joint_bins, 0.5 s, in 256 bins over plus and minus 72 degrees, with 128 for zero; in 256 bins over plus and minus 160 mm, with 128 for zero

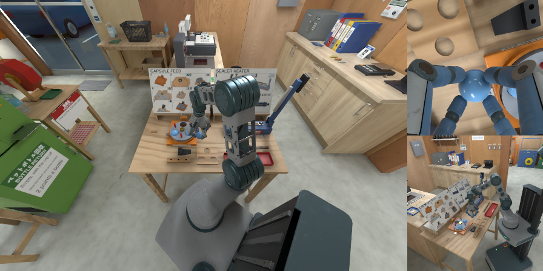R joints 105 -81 17 112 0 51 0, 343 -308 112, 0 0 -100, 91 -42 0, 41, tips 0 -31 157, 30 0 157, 0 29 157, -30 0 157. Torso joints 574. Base. Head -52 50. Camera -13 103 742, 40 -50 -77, -78 -62 0

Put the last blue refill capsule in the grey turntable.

108 144 147 86 129 151 114 42 128 128 128 128 128 128 128 128 128 128 128 128 129 128 128 128 128 128
